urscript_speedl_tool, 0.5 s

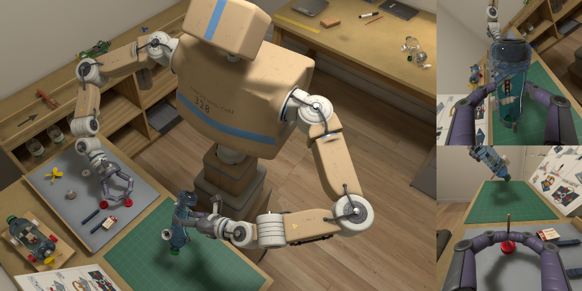R -328 1035 559, 61 38 -69, -75 0 -66, 0, tips 0 -9 130, 0 6 131. L -109 925 438, -76 46 45, 64 61 47, 45, tips 0 33 145, 0 -29 146. Base. Camera 1087, 0 79 61, 100 0 0

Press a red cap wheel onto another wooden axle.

speedl(in_tool([0.000, 0.000, 0.000, 0.00, 0.00, 0.00]), a=5) # right
rq_move(221) # right
set_thumb([0.000, -0.019, 0.002]) # right
set_index([0.000, 0.024, 0.001]) # right
speedl(in_tool([0.000, 0.000, 0.000, 0.00, 0.00, 0.00]), a=5) # left
rq_move(194) # left
set_thumb([0.000, 0.000, 0.000]) # left
set_index([0.000, 0.000, 0.000]) # left
set_base([0.000, 0.000, 0.000])
